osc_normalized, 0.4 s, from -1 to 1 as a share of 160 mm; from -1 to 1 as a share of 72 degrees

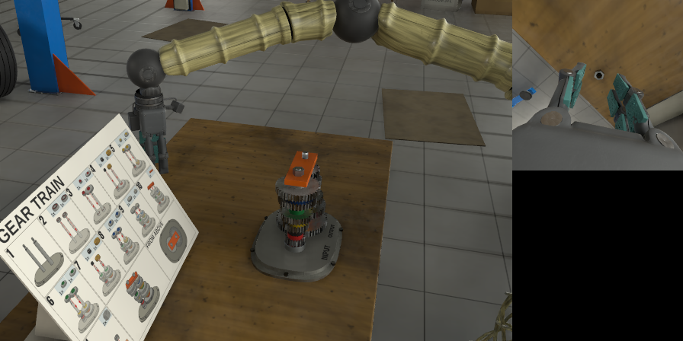R 1018 -170 68, 1 1 -100, -46 89 1, 50. Base. Camera 656 968 688, 9 -87 -48, -99 -11 1

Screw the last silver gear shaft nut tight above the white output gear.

[0.004, 0.009, -0.042, 0.001, 0.000, -0.113, 0.29, 0.000, 0.000, 0.000]
